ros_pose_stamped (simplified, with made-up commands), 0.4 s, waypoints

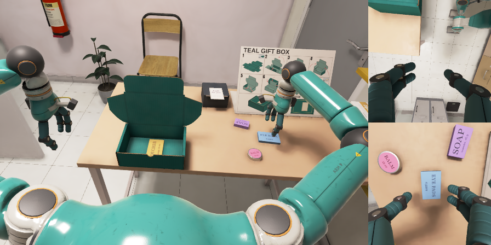R 583 -384 82, 2 0 -100, 100 -5 2, 68, tips 0 -43 146, 12 42 147, -12 42 146. L 355 321 182, -1 0 -100, -100 -4 1, 54, tips 0 36 146, 12 -35 147, -12 -35 147. Base. Camera -104 -53 667, 75 2 -66, 5 -100 4
right_pose: {position: {x: 0.5832, y: -0.3839, z: 0.0823}, orientation: {x: 0.725, y: 0.689, z: 0.007, w: 0.010}}
right_gripper: {position: 0.0681}
right_thumb: {thumb_x: 0.0000, thumb_y: -0.0431, thumb_z: 0.1456}
right_index: {index_x: 0.0115, index_y: 0.0422, index_z: 0.1468}
right_middle: {middle_x: -0.0115, middle_y: 0.0420, middle_z: 0.1464}
left_pose: {position: {x: 0.3551, y: 0.3213, z: 0.1817}, orientation: {x: 0.722, y: -0.692, z: -0.003, w: 0.003}}
left_gripper: {position: 0.0540}
left_thumb: {thumb_x: 0.0000, thumb_y: 0.0363, thumb_z: 0.1457}
left_index: {index_x: 0.0115, index_y: -0.0346, index_z: 0.1467}
left_middle: {middle_x: -0.0115, middle_y: -0.0350, middle_z: 0.1469}
base: {forward: 0.0000, left: 0.0000, turn_left: 0.000}

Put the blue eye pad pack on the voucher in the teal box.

right_pose: {position: {x: 0.5877, y: -0.3937, z: 0.0803}, orientation: {x: 0.726, y: 0.687, z: 0.006, w: 0.012}}
right_gripper: {position: 0.0678}
right_thumb: {thumb_x: 0.0000, thumb_y: -0.0429, thumb_z: 0.1456}
right_middle: {middle_x: -0.0115, middle_y: 0.0424, middle_z: 0.1464}
left_pose: {position: {x: 0.3551, y: 0.3207, z: 0.1820}, orientation: {x: 0.724, y: -0.690, z: 0.003, w: 0.008}}
left_gripper: {position: 0.0544}
left_thumb: {thumb_x: 0.0000, thumb_y: 0.0364, thumb_z: 0.1456}
left_index: {index_x: 0.0115, index_y: -0.0349, index_z: 0.1467}
left_middle: {middle_x: -0.0115, middle_y: -0.0355, middle_z: 0.1462}
base: {forward: -0.0002, left: 0.0004, turn_left: 0.000}
